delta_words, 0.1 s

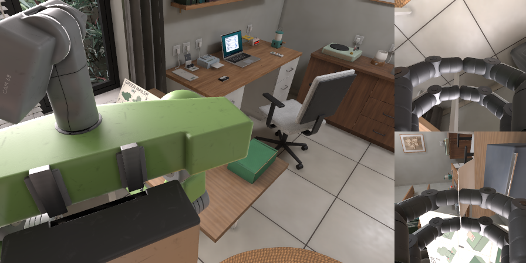R -102 783 916, 68 17 72, -12 98 -13, 0, tips 18 -7 130, 18 5 130, -18 6 130, -18 -6 130. L -434 814 693, 0 100 1, -98 1 -19, 0, tips 18 8 130, 18 -5 130, -18 -7 130, -18 6 130. Base. Camera 953, 4 60 80, 100 -7 0

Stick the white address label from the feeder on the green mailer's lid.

R right 0 tipaway 0t500503497i500494496m500492496r500508495 L right 0 tipaway 0t500499499i500502499m500502499r500497499 B500500500
